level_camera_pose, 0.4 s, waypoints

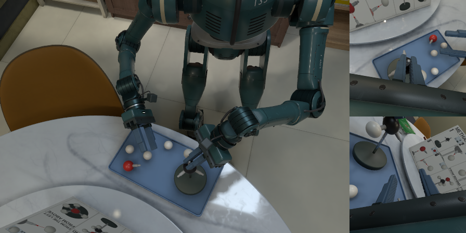R -134 835 324, 32 30 -90, -41 -81 -42, 48. L -6 792 255, -66 70 -27, -37 1 93, 9. Base. Camera 967, -5 89 46, 100 6 0
R466709331532530410459419458048 L498698314434570473463501593009 B500500500

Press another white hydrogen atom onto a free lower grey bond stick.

R457711335525549417432448449048 L498698314435571473463501593000
